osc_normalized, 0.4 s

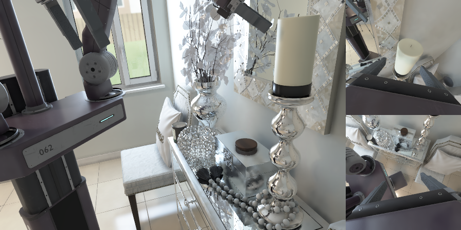R 269 -10 655, 9 32 -94, 98 -21 2, 110. L 573 349 643, 77 9 -63, 12 -99 1, 110. Camera 698 -363 672, -50 78 -37, 86 51 -10

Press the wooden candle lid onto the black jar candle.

[0.002, 0.006, 0.000, 0.000, 0.000, 0.000, -1.00, -0.290, 0.331, -0.329, -0.053, -0.017, 0.170, -1.00]
